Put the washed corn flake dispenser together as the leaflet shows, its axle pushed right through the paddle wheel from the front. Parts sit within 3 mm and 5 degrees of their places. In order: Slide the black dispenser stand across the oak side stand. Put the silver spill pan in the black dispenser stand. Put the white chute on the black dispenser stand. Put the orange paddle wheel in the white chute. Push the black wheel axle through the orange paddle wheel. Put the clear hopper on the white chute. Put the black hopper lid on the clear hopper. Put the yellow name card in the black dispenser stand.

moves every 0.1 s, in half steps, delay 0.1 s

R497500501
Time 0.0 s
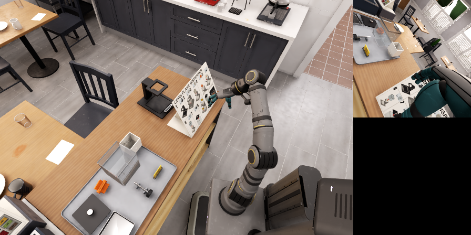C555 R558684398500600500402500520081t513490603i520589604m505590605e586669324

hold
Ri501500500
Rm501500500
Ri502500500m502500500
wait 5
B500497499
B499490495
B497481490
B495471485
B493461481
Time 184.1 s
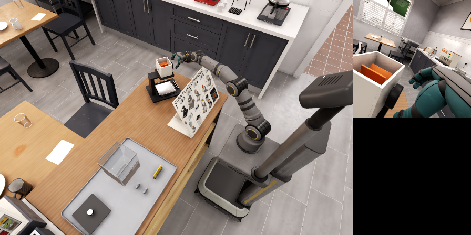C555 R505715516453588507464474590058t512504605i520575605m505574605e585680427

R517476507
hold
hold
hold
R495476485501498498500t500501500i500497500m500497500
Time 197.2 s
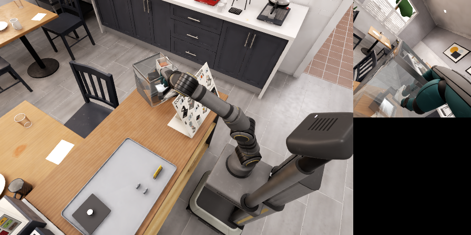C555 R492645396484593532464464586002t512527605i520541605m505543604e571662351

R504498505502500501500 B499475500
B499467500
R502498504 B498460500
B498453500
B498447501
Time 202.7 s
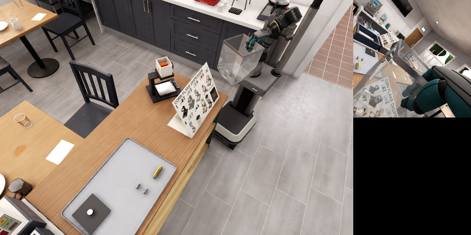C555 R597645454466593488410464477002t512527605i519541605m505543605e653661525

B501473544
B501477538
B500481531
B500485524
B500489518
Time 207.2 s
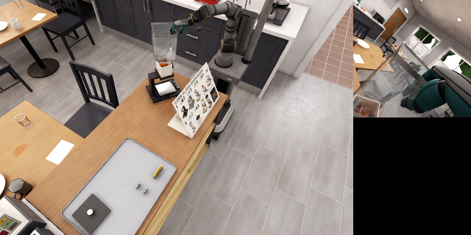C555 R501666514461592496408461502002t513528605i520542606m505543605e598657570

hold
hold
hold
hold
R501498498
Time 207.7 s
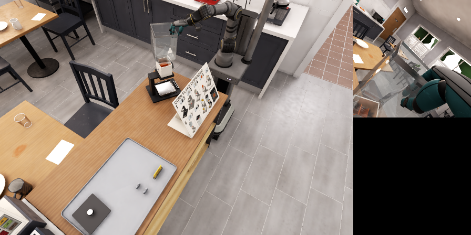C555 R501666514461592496408461502002t513528605i520542606m505543605e598657569

hold
R501498498502500501500
hold
hold
hold
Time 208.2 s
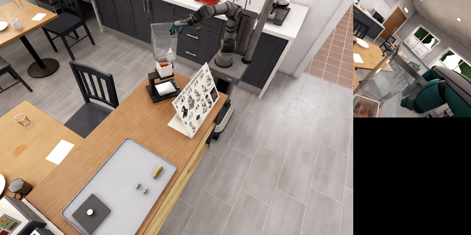C555 R501666514461592497408461502002t513528605i520542606m505543605e598657569

R499496502499496502500
R498496503499492502500
R497498505499486502500
R496498507499484502500
R496498507499482502500
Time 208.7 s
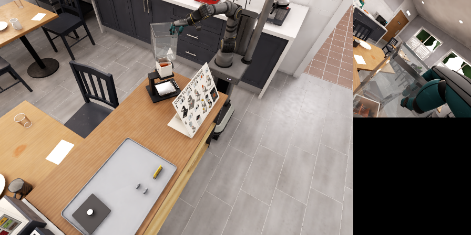C555 R501666515461592494408461496002t513528605i520542606m505543605e598657572

R496496507500482500500
R497498505500484500500
R498498503500488500500
R499498502499492502500
Rt501510497
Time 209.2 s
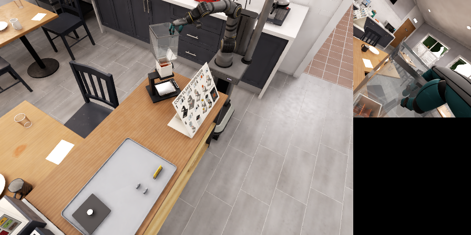C555 R500666516462592490409461486002t513528605i520542606m505543605e598657575

hold
hold
R497498501500502500500
R497500501500504500500
R497504501
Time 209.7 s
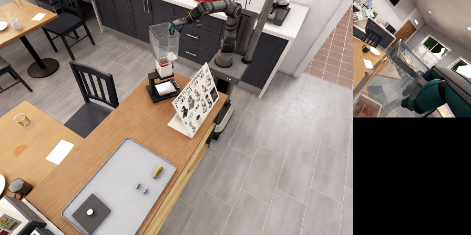C555 R500666516462592490409461487002t511528605i520542606m505544605e598657575

R498506499499502502500
R500506500
R500506500
R502504501
R503504502
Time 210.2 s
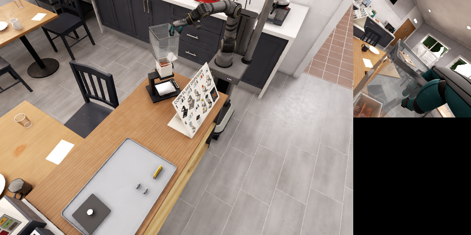C555 R500668516462592490409461487002t511528605i520542606m505544605e598657576

R502504501500500500500
R498504499501500498500
R492506497501500496500
R487508494502500494500t504509497m500497498
R484510495503500492500
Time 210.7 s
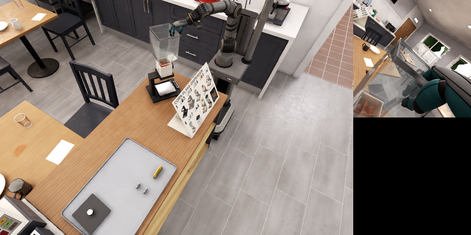C555 R501668516464593491408463487001t512529604i519542605m505544605e598657575

R483510493504500493500
R486510496
R489508498
hold
hold
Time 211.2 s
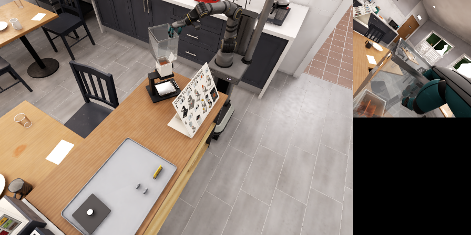C555 R499669515467594493407466486001t512530604i519542605m505544605e598657571

hold
R491498499
R491490499
R494482498
R497476498
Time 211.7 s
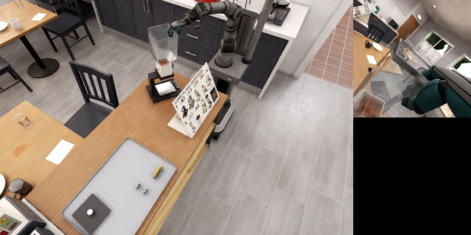C555 R499668515467594493407467486001t513529604i520542606m505544605e597657569

R499470497
R499470494
hold
R499488497
hold
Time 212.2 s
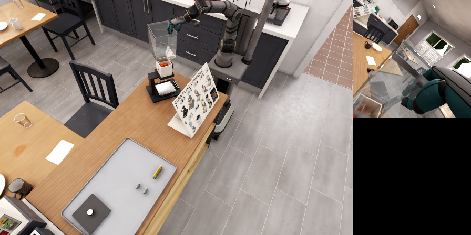C555 R499664514467594493407467486001t513529604i520542606m505544605e597658567

hold
hold
R501502503496500502500
R503506507493498503500
R504510508491496503500
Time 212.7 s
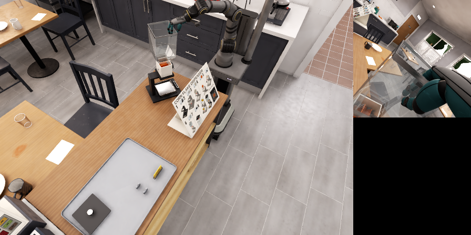C555 R499664515467594491407466486001t513529604i520542606m505544605e597657568

R506512509491496503500
R507512507491496503500
R507510507492496502500
hold
hold
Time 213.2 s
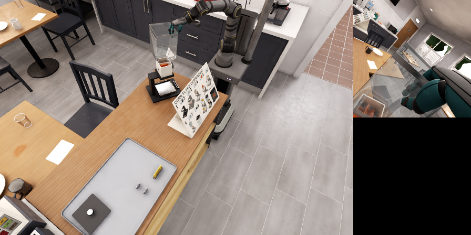C555 R500667516466593485408464486001t513529604i520543606m505543604e598657576

hold
hold
R498498499499498502500
R498498499499496502500
R500500500499492502500
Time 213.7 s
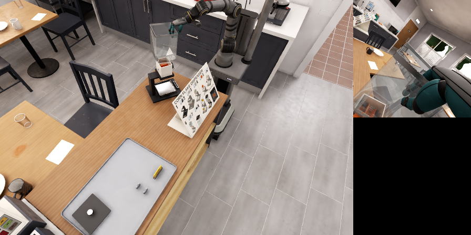C555 R500667516466593484408464485001t513529604i520543606m505543604e598657577

R500500500501492503500
R500498500501492503500t501508498
R498498499499492502500
R498498499499492502500e493502510
Re493502510
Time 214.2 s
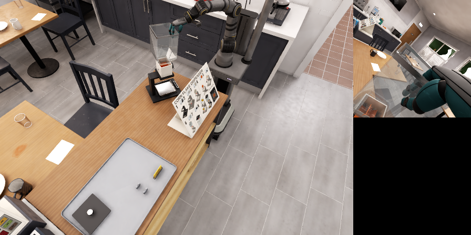C555 R500667516467593482409464480001t513529604i520543606m505543604e598657578

R500498500500496500500
hold
hold
hold
R498498499
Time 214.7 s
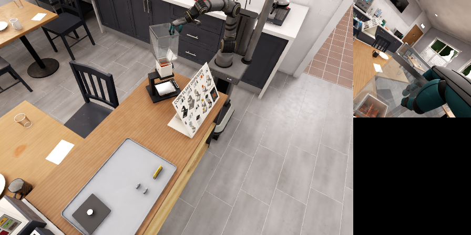C555 R501668516468593482409464478001t513529604i520543606m505543604e597657579

R497500498
hold
R497502498
R499502502m500499500
R499502504
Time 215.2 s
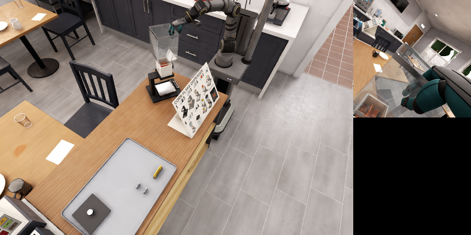C555 R500668516468593482409464478002t513529604i520543606m505543604e597657579

R501500506
R501500506
R501502503
R500504500501500503500
R497504493504500501500
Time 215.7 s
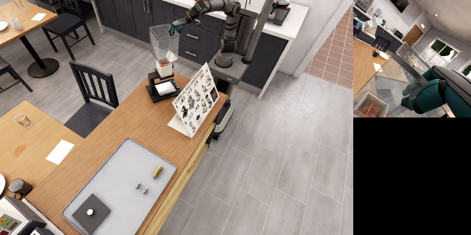C555 R501669517468593482409464478002t513529604i520543606m505543605e598657580

R493504488506500499500
R492504483509500497500
R490504482509500497500
R493500486
hold
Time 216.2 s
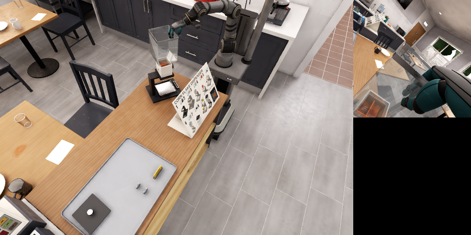C555 R499671514470595488409468476002t513529604i520543606m505543605e597657573

hold
R498498499
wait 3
R498498499501498498500t501507498
Rt500502500i500499500m500499500
R497498501500500500500t500499500i500501500m500501500
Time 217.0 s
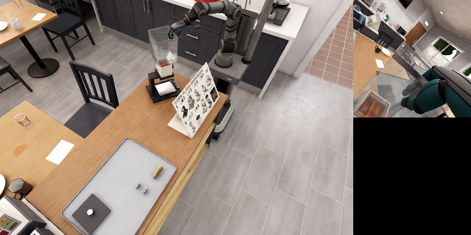C555 R499671513471595488408469475002t513529604i520543606m505543605e597657571

Rt500499500m500502500
Rt500498500i500503501m500503500
Rt500498500i500504501m500503500
Rt500495500i499507500m500507500
Rt500490499i501513499m500512500
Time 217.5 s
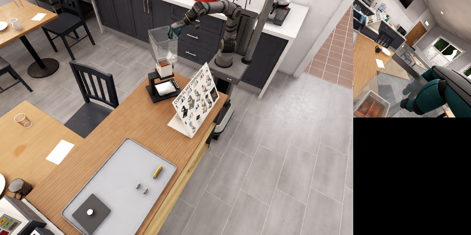C555 R499670514470595488408468475008t512526605i520546607m505546605e597657572

R500500500t500492500i500516499m500512501
Rt500496500i501511499m500508500
Rt501500500
hold
R498496499
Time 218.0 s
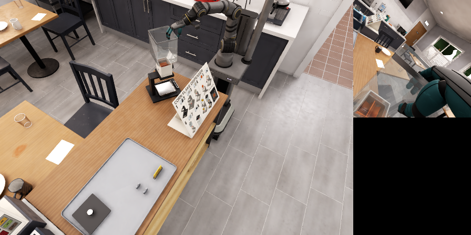C555 R499670514470595488408468475029t513518604i520560605m505559605e597657572

R498476499i500499500
R498450499
R497428501
R498420499
R498424499
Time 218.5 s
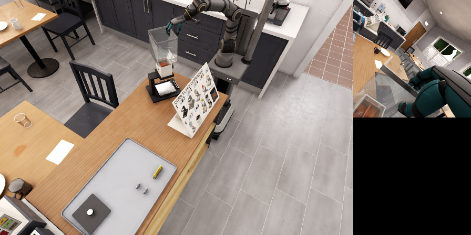C555 R499660514471595488408468476028t513519604i520559605m505559605e597658565

R499436497
R499458497
hold
hold
hold
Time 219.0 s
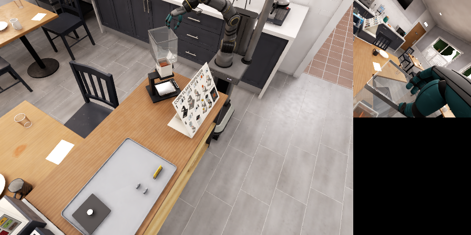C555 R499652514470595488408468475028t513519604i520559605m505559605e593660558

hold
R517494482t500494500i500506500m500506500
R537490462502498501500t500490500i500510500m500511500
R560490439
R576500425501496498500
R583512418501496498500
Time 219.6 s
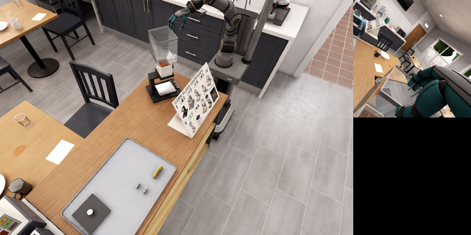C555 R508650505470595488409468474047t513510604i520569605m505569605e596660558

R587526416501496498500
R587536416501496498500
R584544416501496498500
R583548418500496500500
R582550420500496500500
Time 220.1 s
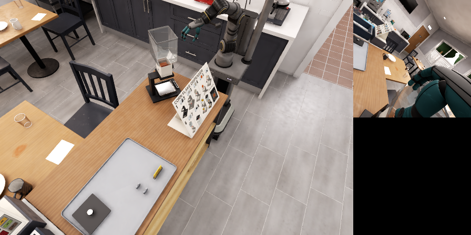C555 R526658487471595488409469471048t513509604i520569605m505570605e601659559

R582548420501496498500e528504480
R577546424501496498500e530508469
R566536433
R551526448
R530514469500498500500
